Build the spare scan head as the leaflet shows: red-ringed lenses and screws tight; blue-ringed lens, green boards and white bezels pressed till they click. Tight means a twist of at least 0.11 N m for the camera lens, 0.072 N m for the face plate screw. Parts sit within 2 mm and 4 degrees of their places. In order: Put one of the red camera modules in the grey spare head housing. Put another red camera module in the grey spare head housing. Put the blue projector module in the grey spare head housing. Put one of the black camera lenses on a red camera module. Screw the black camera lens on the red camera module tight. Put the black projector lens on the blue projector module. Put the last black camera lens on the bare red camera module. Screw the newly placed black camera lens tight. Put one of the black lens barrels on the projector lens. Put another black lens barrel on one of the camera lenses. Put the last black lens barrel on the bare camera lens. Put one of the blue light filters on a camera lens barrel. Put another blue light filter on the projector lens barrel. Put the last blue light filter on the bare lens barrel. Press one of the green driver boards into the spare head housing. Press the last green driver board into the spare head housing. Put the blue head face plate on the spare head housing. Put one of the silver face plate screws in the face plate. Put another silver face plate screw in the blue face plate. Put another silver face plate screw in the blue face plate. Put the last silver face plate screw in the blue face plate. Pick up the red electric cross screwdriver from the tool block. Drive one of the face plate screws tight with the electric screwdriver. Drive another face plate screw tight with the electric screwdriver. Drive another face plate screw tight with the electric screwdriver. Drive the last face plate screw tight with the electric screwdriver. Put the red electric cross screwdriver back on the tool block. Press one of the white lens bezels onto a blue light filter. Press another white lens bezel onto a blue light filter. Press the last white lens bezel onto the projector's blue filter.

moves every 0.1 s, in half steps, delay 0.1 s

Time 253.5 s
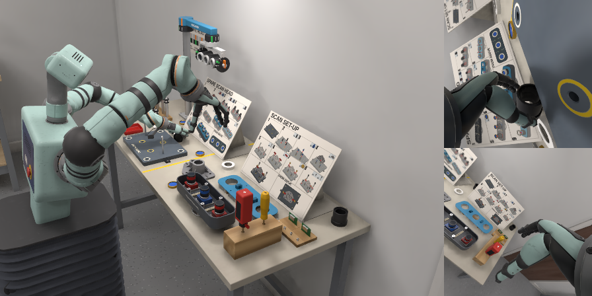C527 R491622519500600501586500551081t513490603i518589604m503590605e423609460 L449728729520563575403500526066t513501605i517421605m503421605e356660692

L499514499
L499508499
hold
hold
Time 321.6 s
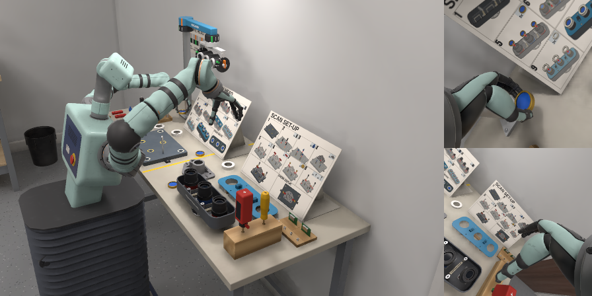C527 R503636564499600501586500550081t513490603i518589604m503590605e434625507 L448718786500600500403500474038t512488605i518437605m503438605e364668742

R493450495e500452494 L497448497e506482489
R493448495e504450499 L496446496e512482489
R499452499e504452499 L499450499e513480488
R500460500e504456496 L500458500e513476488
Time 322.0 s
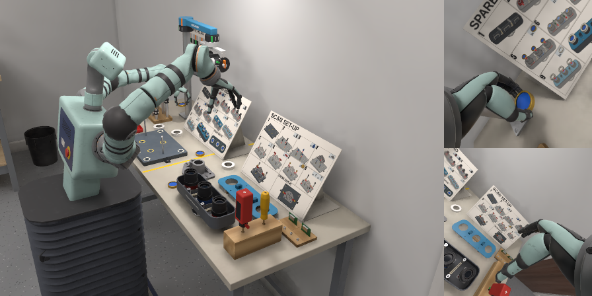C527 R502624563500600502586499550081t513490603i518589604m503590605e433615506 L448706785501600500403501474038t512488605i518437605m503438605e365664740

R500462500e503458494 L501462499e513476488
R500462500e503456497 L499462499e513476488
R499460499e501456499 L499460499e515474486
R499460499e501456499 L499460499e516474485
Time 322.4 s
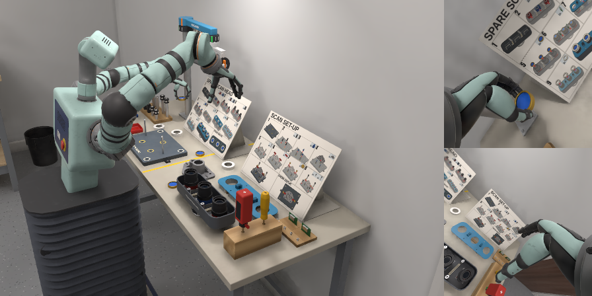C527 R503616563500600501586499550081t513490603i518589604m503590605e433605506 L448698786501600500403501474038t512488605i518437605m503438605e367658737

R501462499e503456500 L499462499e518474484
R501462499e503456500 L499464499501500501500e521474484
R501470499500500500500e503460497 L500470497e522478483
R501482501e504468496 L500482497t500488498i500509498e522486483
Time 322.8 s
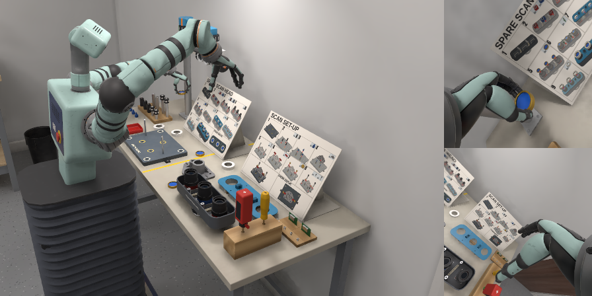C527 R503608563500600501586500550081t513490603i518589604m503590605e433595506 L448690786501600500403501474038t512488605i518437605m503438605e370652734

R500494500e504486499 L499496499t500487498m501505498e515498489
R499500499500500500500e504500502
Lt501486498
Lm500504499
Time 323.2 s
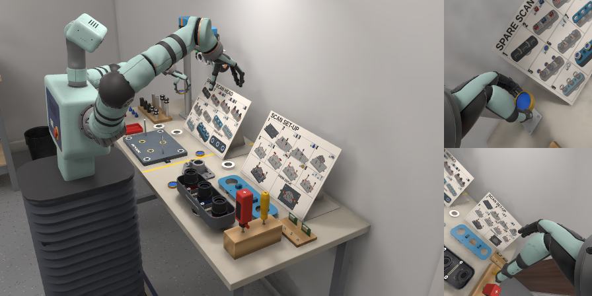C527 R504607564499600501586500550081t513490603i518589604m503590605e434591505 L448690786500600500403500474037t512488605i518438605m504439605e373651732

hold
B499498500
B493490500
B485478500
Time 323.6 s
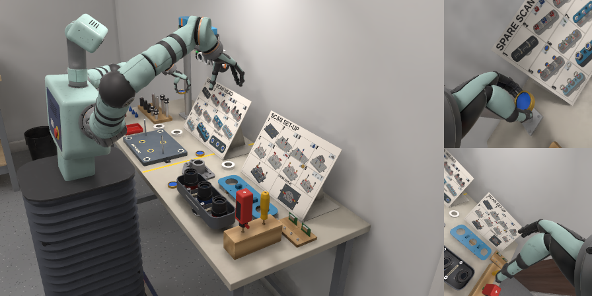C527 R503607564499600501586500550081t513490603i518589604m503590605e434591504 L448690785501600500403501474037t512488605i518438605m504438605e372651731

B478466500
B472459500
B470456500
B471456500
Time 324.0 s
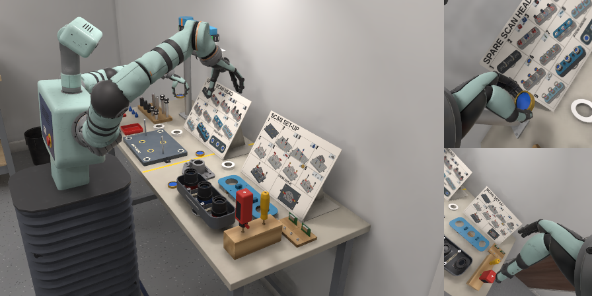C527 R502607544499600501586500550081t513490603i518589604m503590605e433592487 L447689766500600501403501474037t512488605i518438605m504438605e370650715

B475462500
B481473500
B490485500
hold
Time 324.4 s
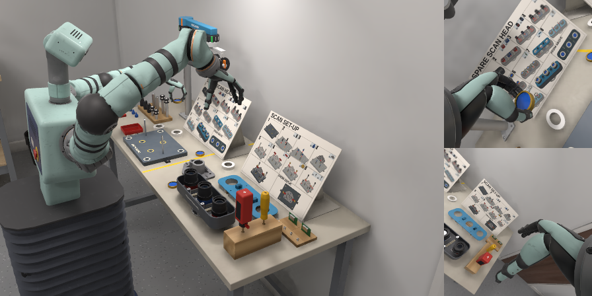C527 R501607524499600502586500550081t513490603i518589604m503590605e431591469 L446689747500600501403501474037t512488605i518438605m504438605e371651695

R499494514
L500502506499500501500
hold
Lt502486498
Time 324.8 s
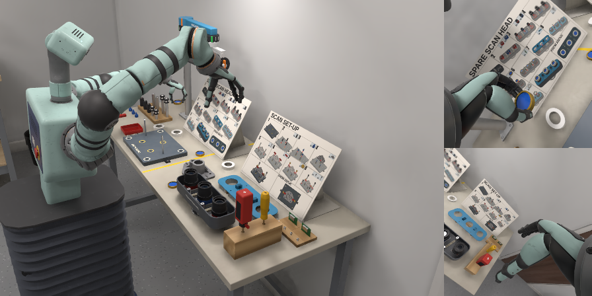C527 R502607527499600501586500550081t513490603i518589604m503590605e431591467 L446691749500600500403500474037t512488605i518438605m504438605e371650694

hold
hold
L499498501
hold
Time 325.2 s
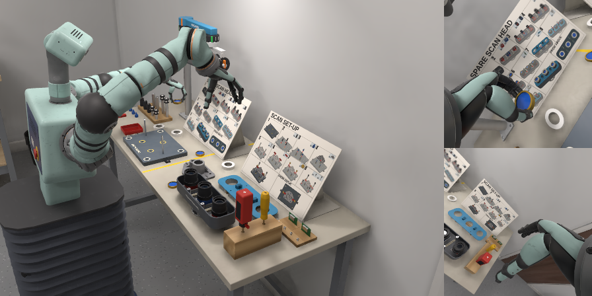C527 R501607525500600501586500550081t513490603i518589604m503590605e431591467 L446689748500600500403500474037t513488605i518438605m504438605e370650694

hold
L501494475
L505494446
L509496421t502485498
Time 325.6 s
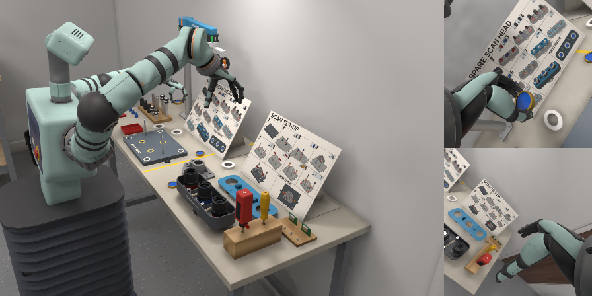C527 R501607526499600501586500550081t513490603i518589604m503590605e431591467 L447690745500600500403500474037t513488605i518438605m504438605e369651694

L513498401
L516498393
L516498393i499509499
L518498392
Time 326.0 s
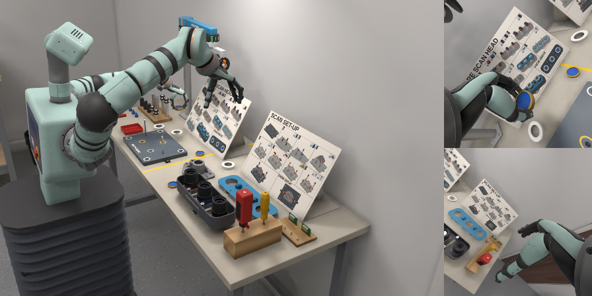C527 R501607526499600501586500550081t513490603i518589604m503590605e431591467 L451690723500600501404500474037t513488605i518437605m504438605e359653696

L518498392
L516498393
L516500393
L516500393
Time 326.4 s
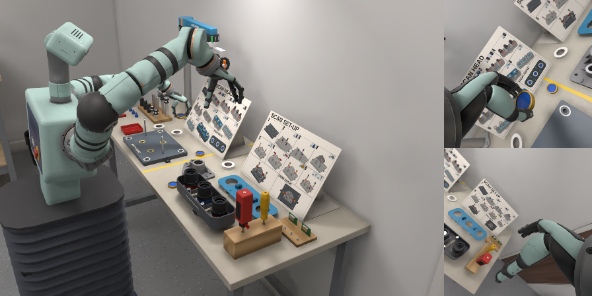C527 R501607526499600501586500550081t513490603i518589604m503590605e431591467 L455690700500600501404500474037t513488605i518437606m503438605e358653696

L516500393
L516500393t500486498i500510498
L516500393
L516500393
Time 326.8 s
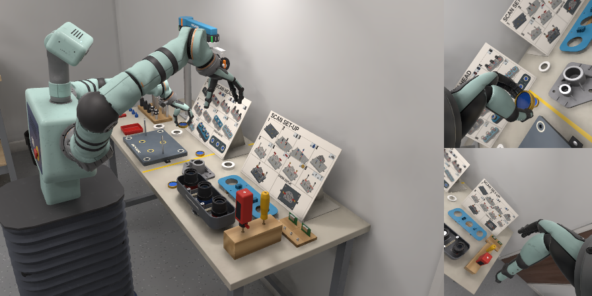C527 R501607526499600501586500550081t513490603i518589604m503590605e431591467 L459691676500600500404500474037t513488605i518437606m503438605e365655694

L516498396
L516498396
L516496393
L516496393
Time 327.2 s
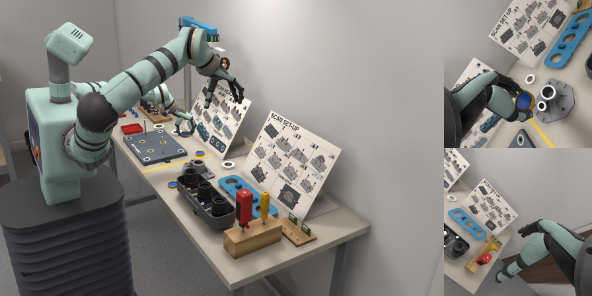C527 R501607526499600501586500550081t513490603i518589604m503590605e431591467 L464691653500600500404500474037t513488605i518437606m503438605e378657690

L515496394
L515496394
L514498397
L514506397
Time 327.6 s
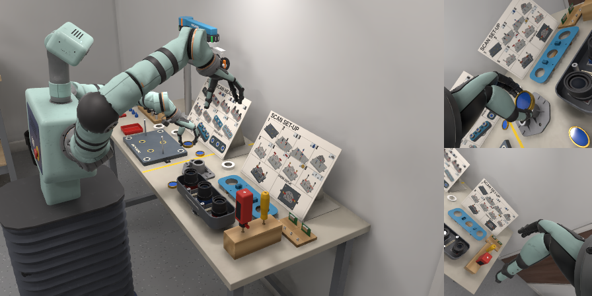C527 R501607526499600501586500550081t513490603i518589604m503590605e431591467 L468691629500600500404500474037t513488605i518437606m503438605e394658680

L514514400
L512528418
L507542442
L500542470
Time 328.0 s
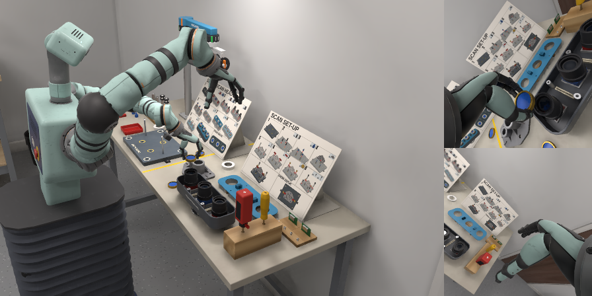C527 R502607526499600501586500550081t513490603i518589604m503590605e431591467 L472697609499600500403500474037t513488605i518437606m503438605e407660666

L498534491
L497518500
hold
hold
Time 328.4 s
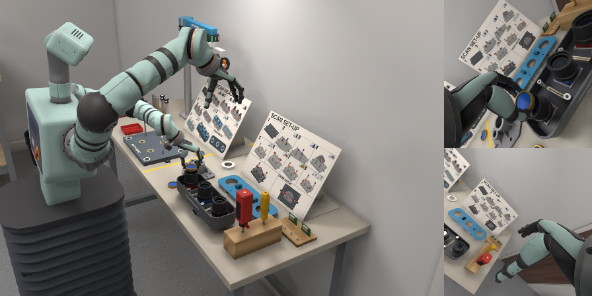C527 R501607526499600501586500550081t513490603i518589604m503590605e431591467 L472703606500600500403500474037t513488605i518437606m503438605e408665662

hold
L496500501497500500500
L496506501496500501500
L497510503496500501500
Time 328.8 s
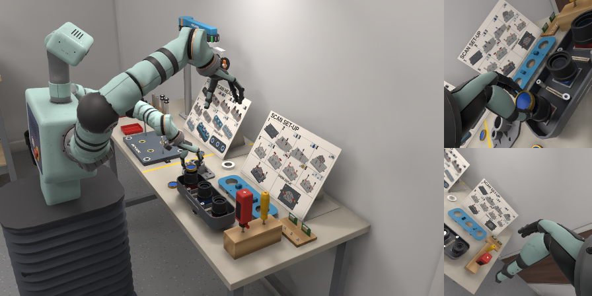C527 R501607526499600501586500550081t513490603i518589604m503590605e431591467 L472704606500600499403499474037t513488605i518437606m503438605e407665663

L496510501496500501500
L496508501
L497504500
L497500500
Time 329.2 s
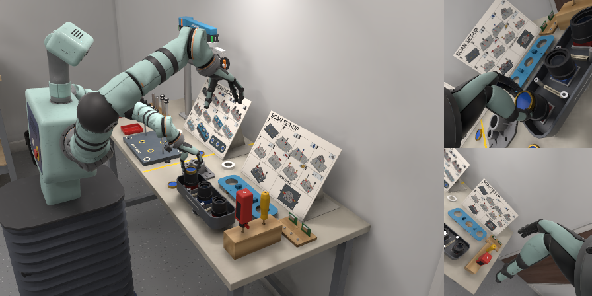C527 R501607526499600501586500550081t513490603i518589604m503590605e431591467 L472706606499600497403498474037t513488605i518437606m503438605e406667663

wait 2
Lt500493499i499505499m500502500
Lt499500500i500501500m500500501
Lt500501500i500499500m500499500
Lt500501500i500498500m500498500
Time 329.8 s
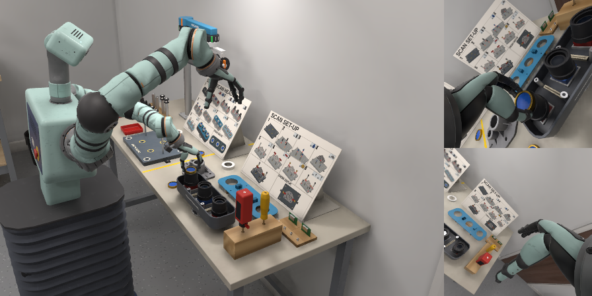C527 R501607526499600501586500550081t513490603i518589604m503590605e431591467 L472706606499600497403498474038t513489605i518437606m503438605e406667663

Lt500501500i500497500m500497500
Lt500502500i500497500m500496500
Lt500507500i500491500m500488501
Lt500512500i500487500m500481501
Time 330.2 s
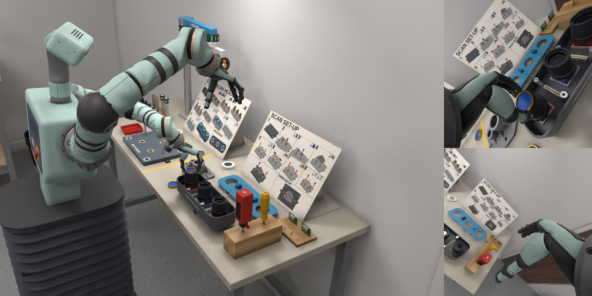C527 R501607526499600501586500550081t513490603i518589604m503590605e431591467 L472706606499600497403498474042t512490605i518434606m503437604e406667663

Lt500512500i500486500m500477500
Lt500507499m500484499
Lm500497500
Lm500504501
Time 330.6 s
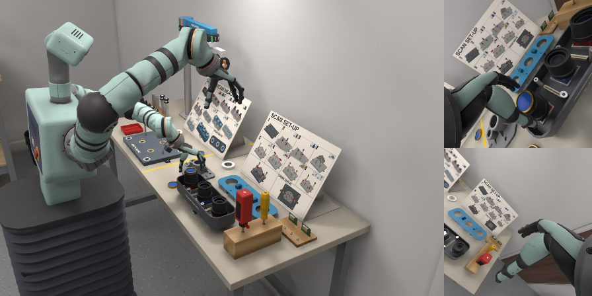C527 R501607526499600501586500550081t513490603i518589604m503590605e431591467 L472707606499600497403498474073t512503605i518419606m503414605e406667663

hold
Lm500503500
L499486501
L499466501t500500501
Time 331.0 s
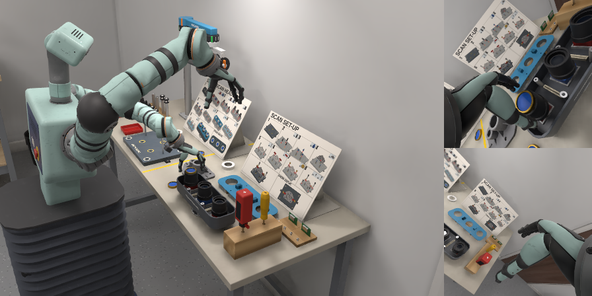C527 R501607526499600501586500550081t513490603i518589604m503590605e431591467 L472707606499600497403498474072t512503604i518418606m503418606e406667663

L497462500
hold
hold
Li499500500
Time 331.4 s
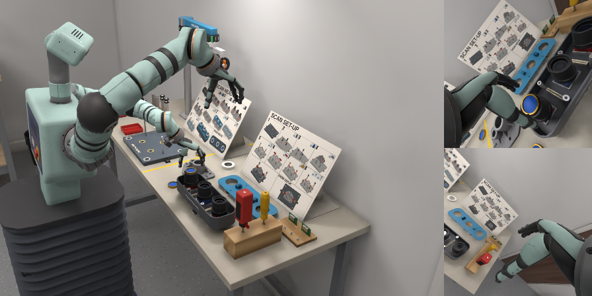C527 R501607526499600501586500550081t513490603i518589604m503590605e431591467 L472701606499600497403498474072t512503605i518418606m503419605e407664663

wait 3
L497496503
hold
hold
L497476508
L498458521
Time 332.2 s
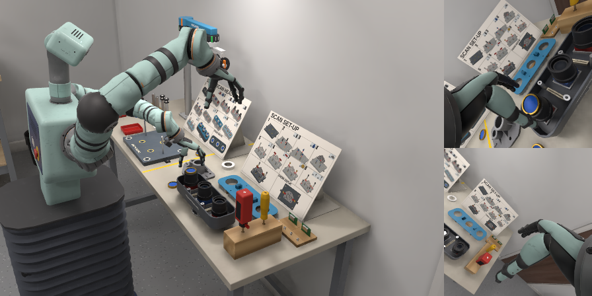C527 R501607526499600501586500550081t513490603i518589604m503590605e431591467 L472701606499600497403498474072t512503605i517418606m503419605e407664663

L500464554
L502482588
L501502602
L503516603503500500500
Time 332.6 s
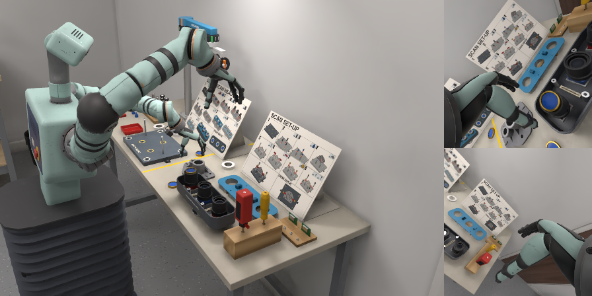C527 R501607526499600501586500550081t513490603i518589604m503590605e431591467 L473695618499600497403498474072t512503605i517418606m503419605e403661671

L504524605
L504526602
L504524602
L503522603501498499500
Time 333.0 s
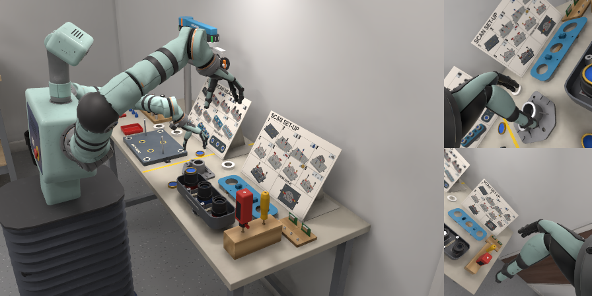C527 R501607526499600501586500550081t513490603i518589604m503590605e431591467 L474700641498600498403498474072t512503605i517418606m503419605e391662680

L504520605
L502518606501500499500
L502516606
L504518602501500499500
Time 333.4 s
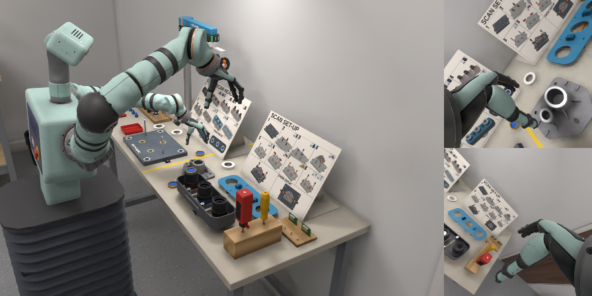C527 R501607526499600501586500550081t513490603i518589604m503590605e431591467 L475705665499600498404498474072t512503605i517418606m503419605e383663686

L503526601
L503534595503500497500
L502546574
L501556548
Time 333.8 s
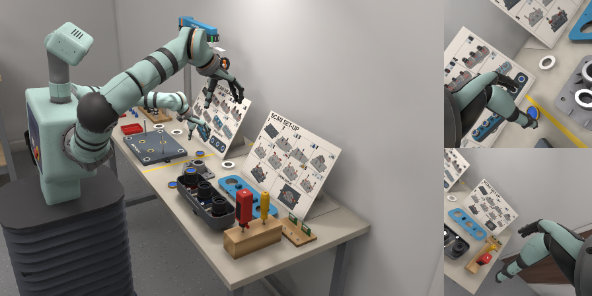C527 R501607526500600501586500550081t513490603i518589604m503590605e431591467 L476712688499600499403499474072t512503605i517418606m503419605e379664687

L499552523
L498538504
L497518497
L499504499
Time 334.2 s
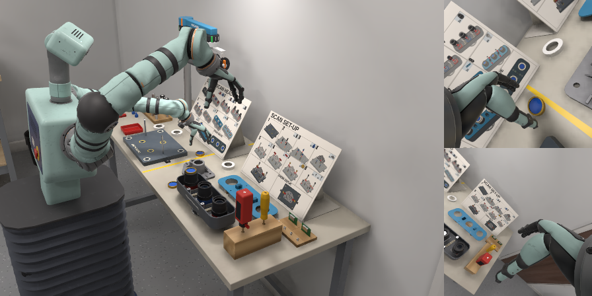C527 R501607526499600501586500550081t513490603i518589604m503590605e431591467 L476723694500600499403499474072t512503605i517418606m503419605e380668684

hold
hold
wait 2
L497496497
hold
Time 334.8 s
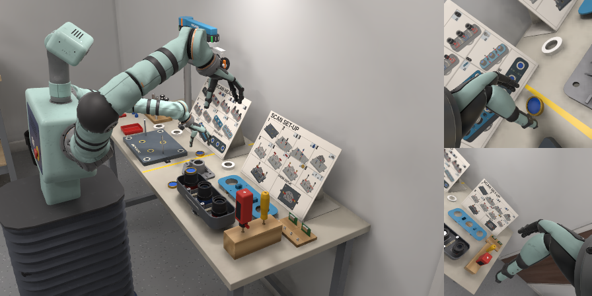C527 R501607526499600501586500550081t513490603i518589604m503590605e431591467 L476724694500600500403500474072t512503605i517418606m503419605e381669684

hold
hold
L499514501t500497500i500503500m500505500
L499532501
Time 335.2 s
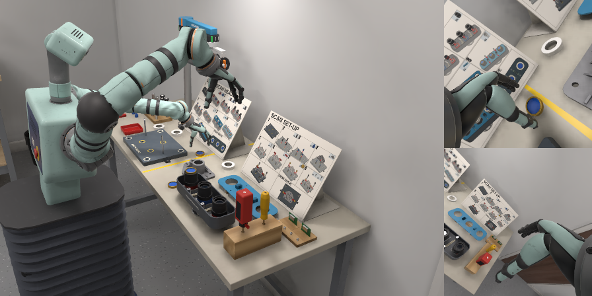C527 R501607526500600501586500550081t513490603i518589604m503590605e431591467 L476724694500600500403500474072t512503605i517418606m503419605e381669684

L500538500i500503500
L499538501501500499500t500498499i500503499
L497530500t500499500i501500500m500501500
L497518500t500494500i500503500m500503500
